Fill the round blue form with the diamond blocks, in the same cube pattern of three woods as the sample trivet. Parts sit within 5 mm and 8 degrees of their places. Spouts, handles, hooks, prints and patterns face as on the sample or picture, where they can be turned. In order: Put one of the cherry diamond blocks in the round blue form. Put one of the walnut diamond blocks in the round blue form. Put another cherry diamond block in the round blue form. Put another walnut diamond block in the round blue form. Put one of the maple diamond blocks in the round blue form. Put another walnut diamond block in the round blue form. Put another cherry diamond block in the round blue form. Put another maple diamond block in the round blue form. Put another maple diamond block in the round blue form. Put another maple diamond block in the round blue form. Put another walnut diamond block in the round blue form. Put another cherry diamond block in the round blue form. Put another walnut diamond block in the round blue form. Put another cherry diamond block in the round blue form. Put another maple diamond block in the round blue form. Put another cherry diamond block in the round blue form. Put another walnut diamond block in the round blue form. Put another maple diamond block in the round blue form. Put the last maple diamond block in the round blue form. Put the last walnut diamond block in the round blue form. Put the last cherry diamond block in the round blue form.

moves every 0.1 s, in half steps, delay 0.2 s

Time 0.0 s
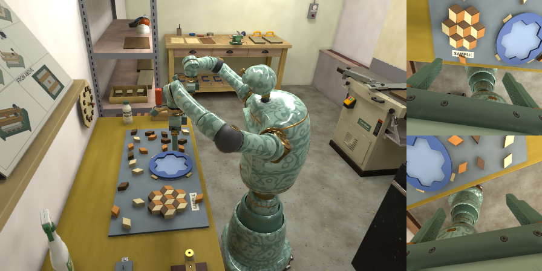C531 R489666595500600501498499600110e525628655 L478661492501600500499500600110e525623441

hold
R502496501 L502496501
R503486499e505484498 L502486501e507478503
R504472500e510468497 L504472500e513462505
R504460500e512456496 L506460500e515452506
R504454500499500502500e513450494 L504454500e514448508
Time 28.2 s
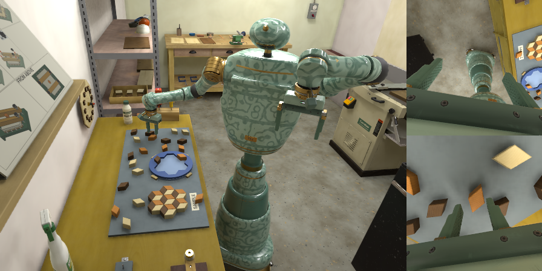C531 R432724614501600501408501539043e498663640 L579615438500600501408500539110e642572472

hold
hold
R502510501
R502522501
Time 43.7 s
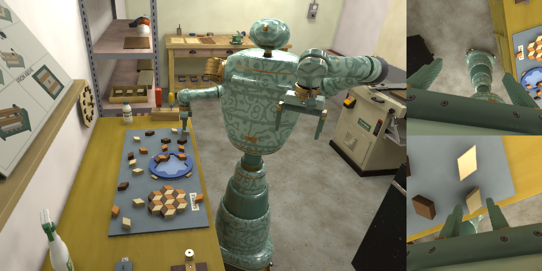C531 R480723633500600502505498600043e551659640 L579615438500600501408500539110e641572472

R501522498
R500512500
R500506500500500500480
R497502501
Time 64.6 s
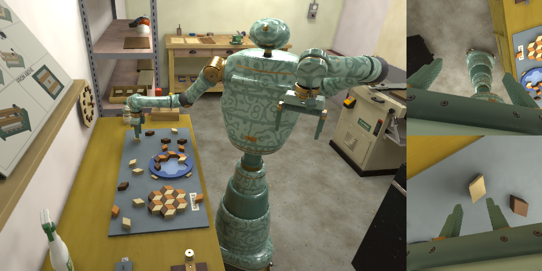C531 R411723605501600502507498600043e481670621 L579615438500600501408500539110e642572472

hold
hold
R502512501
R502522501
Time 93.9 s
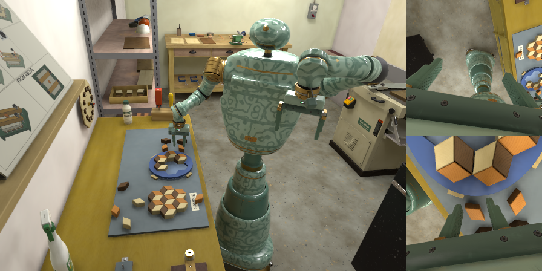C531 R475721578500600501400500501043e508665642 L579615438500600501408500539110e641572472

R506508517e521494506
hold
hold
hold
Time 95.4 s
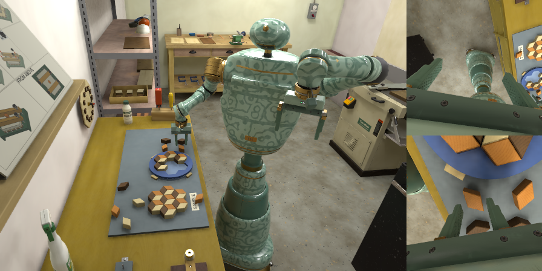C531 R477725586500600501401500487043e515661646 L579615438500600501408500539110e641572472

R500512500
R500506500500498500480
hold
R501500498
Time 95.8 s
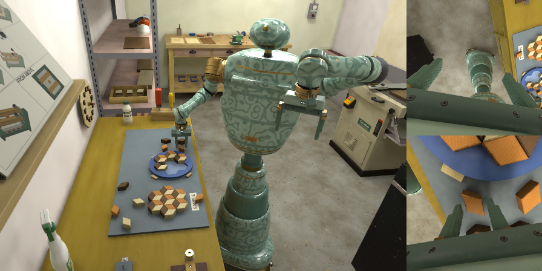C531 R477729587500600501401500487043e516662645 L579615438500600501408500539110e641572472

hold
hold
R500498500500502500492
hold
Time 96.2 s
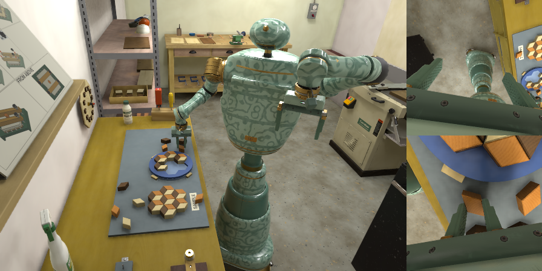C531 R477729586500600501401500486029e516662645 L579615438500600501408500539110e641572472

R500500500
hold
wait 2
R500470500500498500500
R499444497
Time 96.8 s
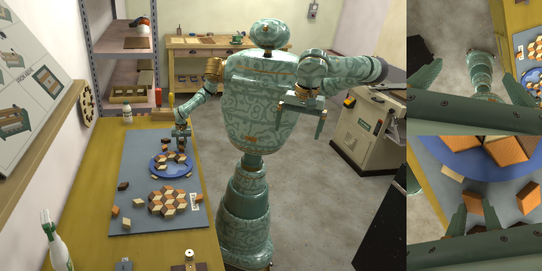C531 R477729586500600501401500487029e516662645 L579615438500600501408500539110e641572472

R489442485500492500500e462488504
R479452468500486500500e440500489
R466464445500478500500e411506475
R463478427500472500500e394512457
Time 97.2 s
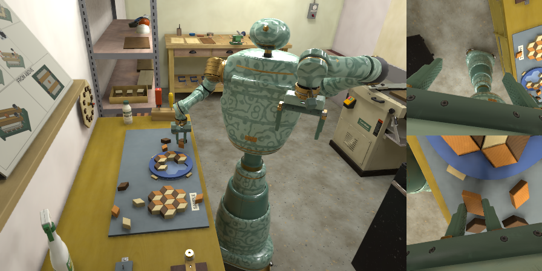C531 R476720585499600501401499484029e512660647 L579615438500600501408500539110e641572472

R481490423500466500500e408514450
R501496427500466500500e429516447
R500498426500466500500e437518442
R489500426498468499500e439516437
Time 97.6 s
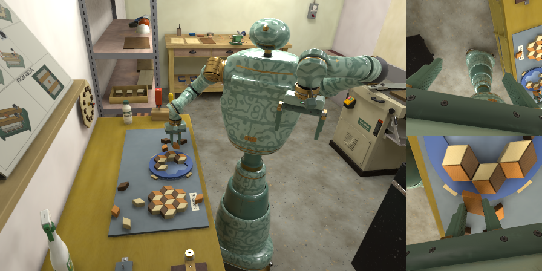C531 R470715571499600501406500465029e492662639 L579615438500600501408500539110e641572472

R482504437498472499500e454514443
R485510451500478500500e473516455
R492514471500486500500
R497514486
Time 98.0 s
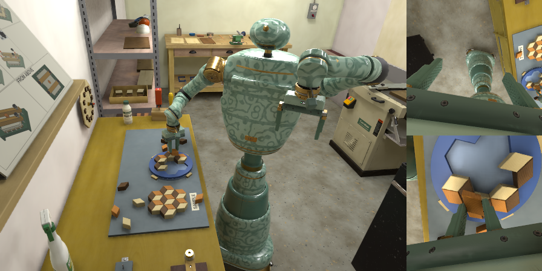C531 R468716556499600502417500444029e479665626 L579616438500600501408500539110e642572472

R500508496498498499500
hold
hold
hold
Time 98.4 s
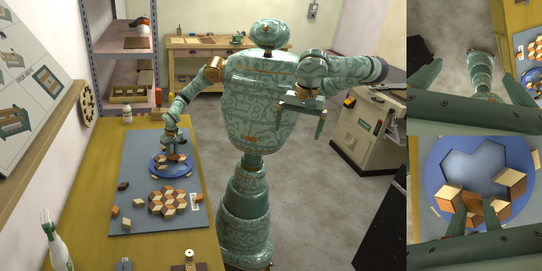C531 R467719551499600501421500438029e478667622 L579615438500600501408500539110e641572472

R502510501
R502520501
R502526501
R500526500
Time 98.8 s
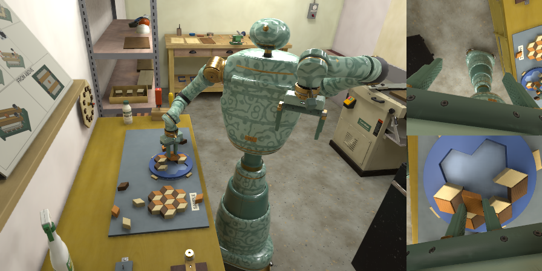C531 R467720551500600501422500438029e479668622 L579615438500600501408500539110e641572472

R500518504
R503508510
R503502508
R500502504
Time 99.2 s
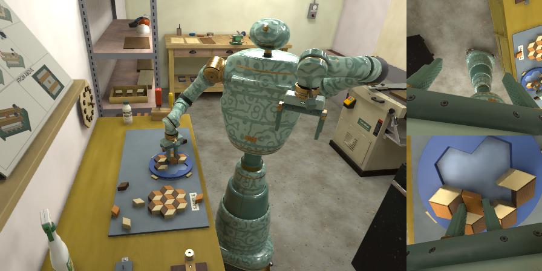C531 R467725552500600501421500438029e481670622 L579615438500600501408500539110e641572472

R500502500
hold
R500500500
R500500500500500500510
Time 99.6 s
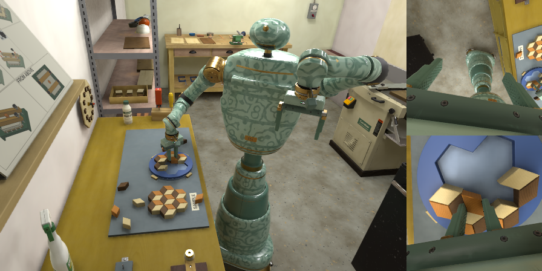C531 R468726552500600501422500438029e482670622 L579615438500600501408500539110e641572472

R500500500500500500506
hold
hold
hold
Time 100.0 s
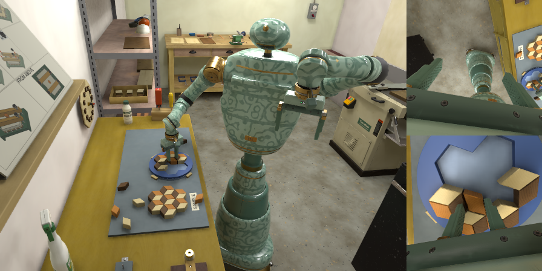C531 R468726552500600501422500438035e482670622 L579615438500600501408500539110e641572472

hold
R500482500e497498501
R498468504500498500508
R494472521500494500500
R488486545500490500500
R481496572500486500500
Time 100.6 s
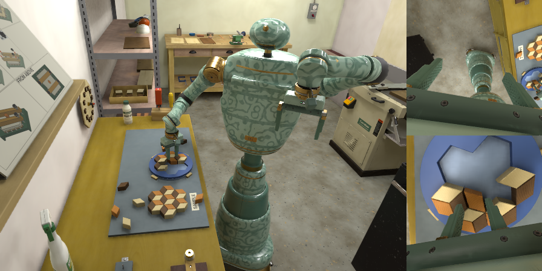C531 R467722553499600501422500438043e481669623 L579615438500600501408500539110e641572472

R476498592500480500500e543468569
R472500601500478500500e556468570
R471500603500478500500e558466565
R471500605502476501500e557464556
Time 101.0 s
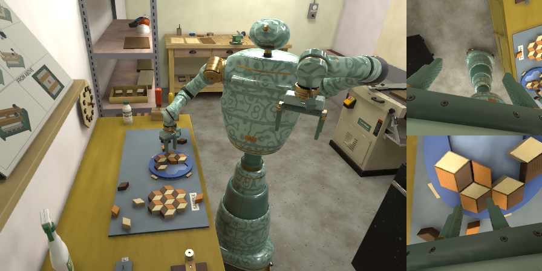C531 R464720567500600501429501429043e486662635 L579615438500600501408500539110e641572472

R471502605502476501500e557470545
R473508599501478503500e567496525
R474516591501480503500e571518507
R481516572502484501500e556526495
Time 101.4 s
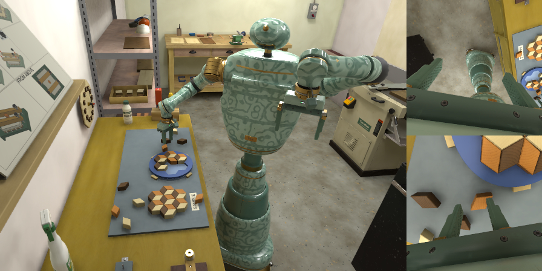C531 R457720589500600501442501418043e498655647 L579615438500600501408500539110e642572472

R489514549500488500500e533516494
R495510524e514506497
R498504506502498501500e503502499
hold
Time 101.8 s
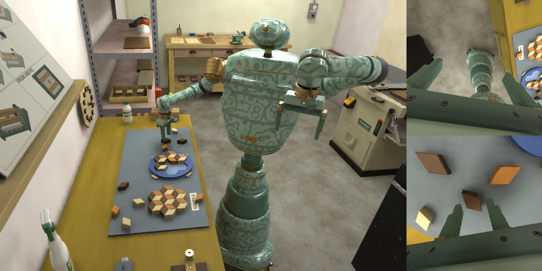C531 R453723605500600501453501412043e510659647 L579615438500600501408500539110e641572472

hold
R500510500
R499522502
R499524502
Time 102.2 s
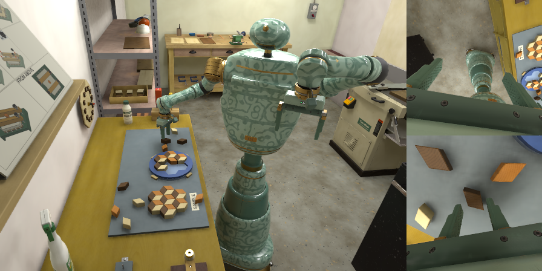C531 R453724606500600502454501411043e510659647 L579615438500600501408500539110e641572472

R500518500
R501512498
R500506500500500500480
R500502500
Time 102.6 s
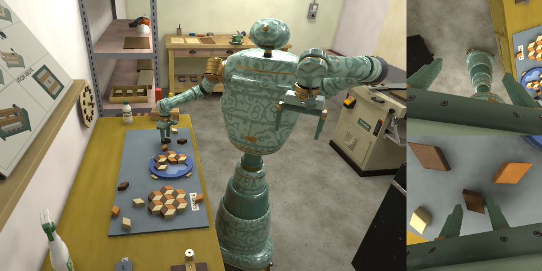C531 R453728606500600502454502411043e511661646 L579615438500600501408500539110e641572472

hold
hold
R502500501
R502500501500500500492
hold
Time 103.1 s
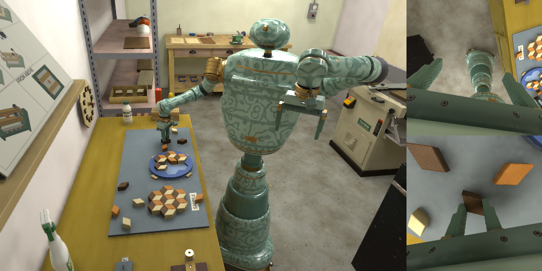C531 R453729606500600502454502411029e511661645 L579615438500600501408500539110e641572472

hold
R500472500
R502444496500502500500e491476516
R504440480498512499500e486478514
R506450464498526499500e474486505
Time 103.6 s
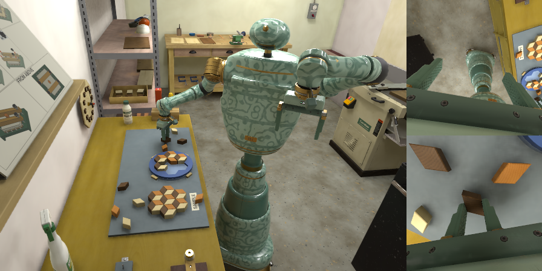C531 R453725606500600502453502411029e511660646 L579615438500600501408500539110e641572472

R510466444501540498500e463496496
R510478427501552498500e452506485
R513490415498560499500e446514474
R515496411498562499500e444520467
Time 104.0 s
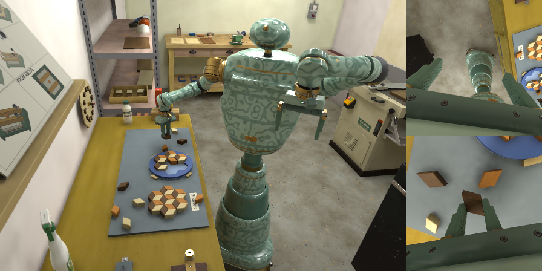C531 R454716596500600502434501425029e506657648 L579615438500600501408500539110e641572472

R515498409500564500500e441522459
R513498408500566500500e438520451
R513498408498566499500e438518445
R515498409499564497500e441518439
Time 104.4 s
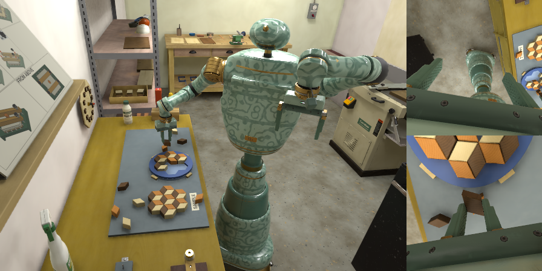C531 R457715577499600502407500463029e493661641 L579615438500600501408500539110e641572472

R515500411499564497500e445520434
R512502416500560500500e454520434
R511504429500550500500e468520440
R509508445498540499500
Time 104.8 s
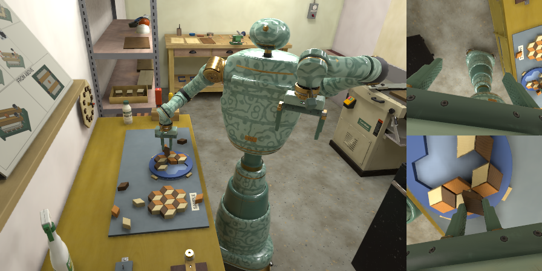C531 R460715557500600502400500509029e480665627 L579616438500600501408500539110e641572472

R505514465498526499500
R505514483500514500500
R502508494
R501502498
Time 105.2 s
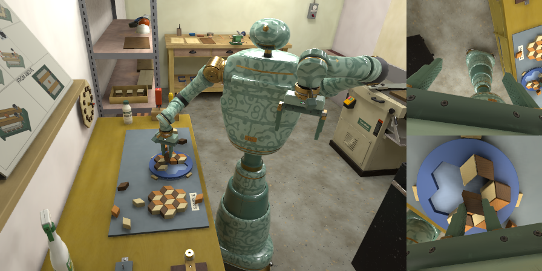C531 R462718547500600502406499534029e475669617 L579615438500600501408500539110e641572472

hold
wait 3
R501500503
hold
R499498502
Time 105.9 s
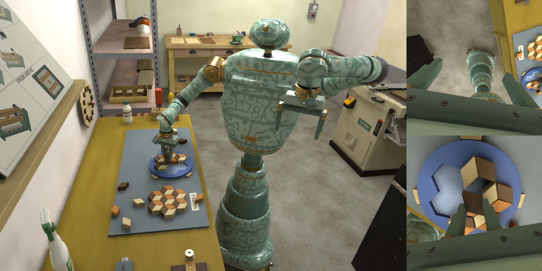C531 R462719546500600502406499535029e476669616 L579615438500600501408500539110e641572472

hold
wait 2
R500502500
R502506501
R502508501
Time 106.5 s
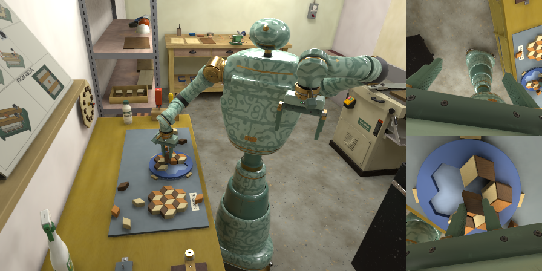C531 R462719547500600502406499535029e476669616 L579615438500600501408500539110e641572472

R502510501
R500510500
R500510500
R500510500
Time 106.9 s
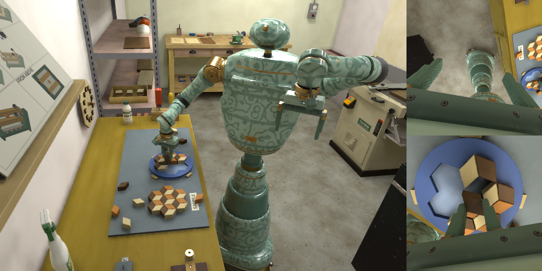C531 R462721547500600502406499535029e477670616 L579615438500600501408500539110e641572472

R502510501
R501510503
R499512502
R499510502
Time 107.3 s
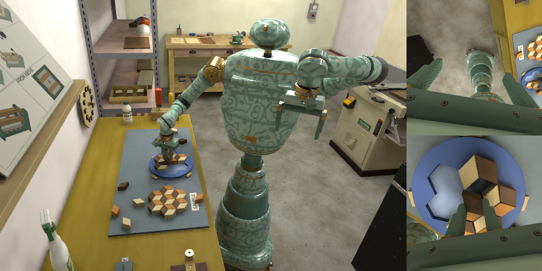C531 R462723547500600502406499535029e478671616 L579615438500600501408500539110e641572472

R500506506497504501500
R499504508e515506506
R500504504500502500500
hold
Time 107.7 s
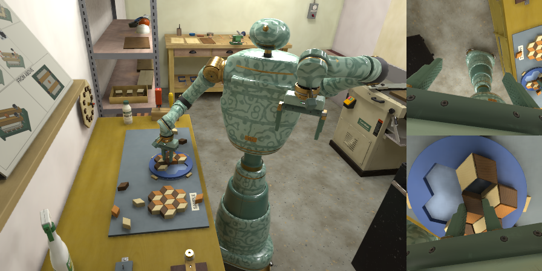C531 R462725548500600501407499537029e480672616 L579615438500600501408500539110e641572472

hold
hold
hold
R500498500
R501498498
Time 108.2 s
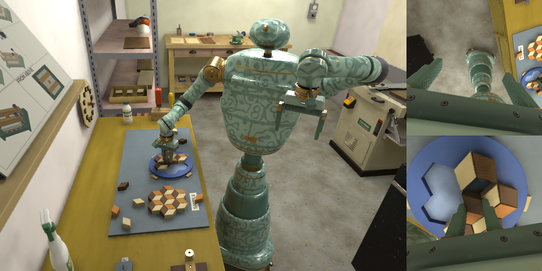C531 R462726548500600501407499537029e481673616 L579615438500600501408500539110e641572472

R501500498
R500500500500500500510
R500500500500500500506
hold
hold
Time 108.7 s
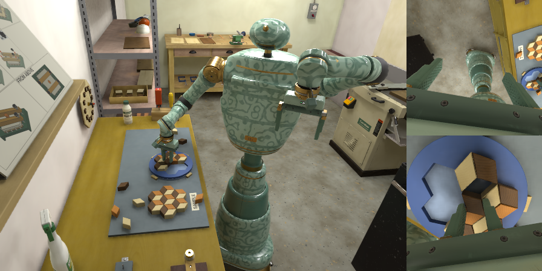C531 R462726548500600501407499537039e481673616 L579615438500600501408500539110e641572472

hold
hold
R502482501
R500468504500500500508
R495472522500506500500
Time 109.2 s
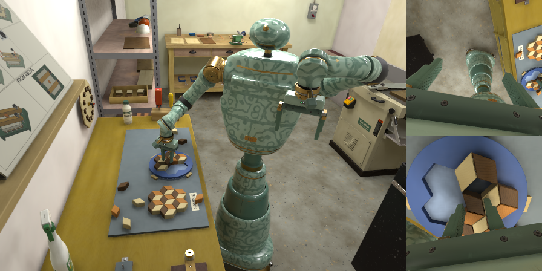C531 R462725548500600502407499537035e481673616 L579615438500600501408500539110e641572472

R490486541500512500500
R485494563500518500500e526484552
R480498580500522500500e541484560
R478500591500524500500e548482563
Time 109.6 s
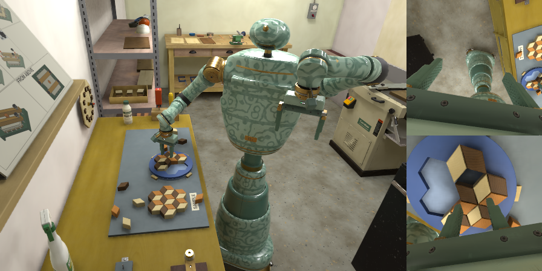C531 R460720554499600501410499543043e479669621 L579615438500600501408500539110e641572472

R478502592500524500500e552482558
R478510591502524501500e554486548
R479516584502522501500e552492536
R484516565502518501500
